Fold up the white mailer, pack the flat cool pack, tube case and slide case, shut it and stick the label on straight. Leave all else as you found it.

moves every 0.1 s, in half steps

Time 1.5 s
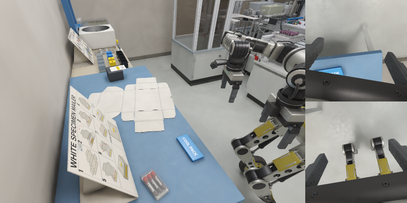C536 R586609418500600500504500600110e605565487 L599605353500600500496500400110e650535304

hold
R500506500 L500506500
R500518500e500518500 L500518500e500518500
R500534500e500536500 L500534500e500536500
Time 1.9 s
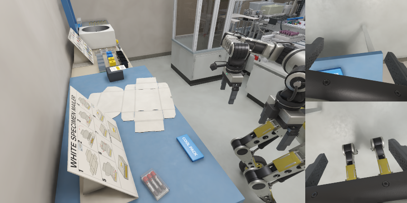C536 R586612418500600500504500600110e605567487 L599609353500600500496500400110e650537304

R500546500e500544500 L500546500e500544500
R500552500e500546500 L500552500e497544499
R500546500e500544500 L500546500e498542501
R500540500e500542500 L500540500e500540500
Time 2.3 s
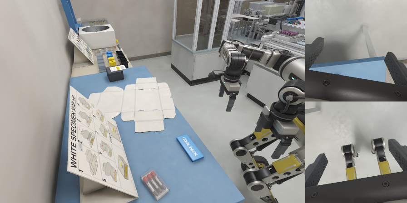C536 R586623418500600500504500600110e605577487 L599619353500600500496500400110e650547304

R500534500e500538500 L500534500e502538499
R500526500e502530499 L500526500e504536500
Re502514499
hold
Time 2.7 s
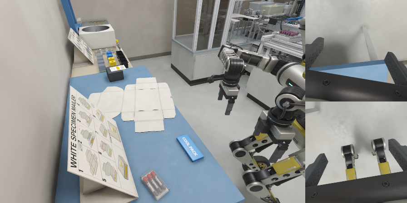C536 R586627418500600500504500600110e605583487 L599623353500600500496500400110e650554304

hold
hold
hold
L500500500
L497500499501500502500
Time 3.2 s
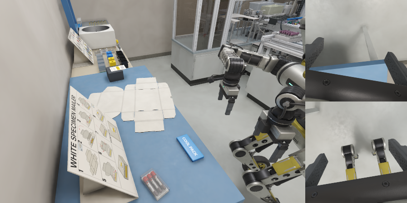C536 R586627418500600500504500600110e605583487 L599623353500600500496500400110e650554304

L488498496500502506500
L477496492501506513500
L467492487500508517500e512502493
L459488482502510521500e516502492
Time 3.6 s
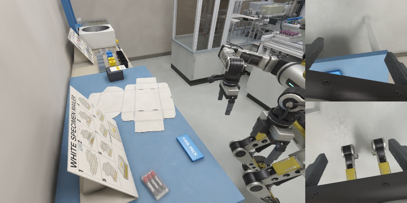C536 R586627418500600500504500600110e605583487 L593622350489599501492500400110e652554303

L449482479500512528500e519506488
L440476474499514535500e522510485
L436470467496518538500e523512482
L430462463493520542500e525516482
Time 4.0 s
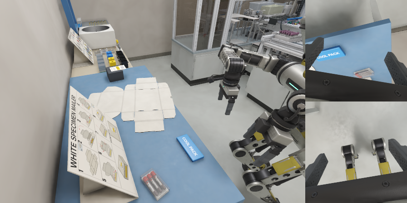C536 R586627418500600500504500600110e605583487 L580616344464593502480494402110e656556300

L426454458490522547500e527518481
L424444455486526551500e531522479
L426432449480528553500e531524479
L430424448474528555500e530530478
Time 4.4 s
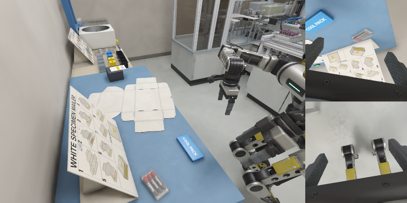C536 R586627418500600500504500600110e605583487 L563603333431573502467471410110e662561295

L436416448470528559500e528534478
L445410448461530560500e526536479
L456406453453528561500e524540480
L464406458447526562500e518546480
